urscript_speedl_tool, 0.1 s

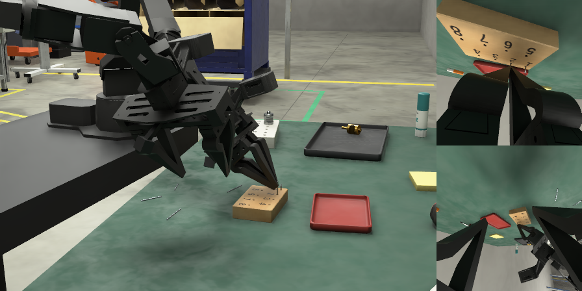R -22 227 745, 39 85 35, -84 17 51, 66. L 80 301 904, 67 71 -23, 34 -1 94, 1. Camera 1162, 0 26 97, 100 1 0

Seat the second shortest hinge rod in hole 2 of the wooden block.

speedl(in_tool([0.000, 0.000, 0.000, 0.00, 0.00, 0.00]), a=5) # right
rq_move(0) # right
speedl(in_tool([0.009, -0.001, 0.009, 0.00, 0.00, 0.00]), a=5) # left
rq_move(255) # left
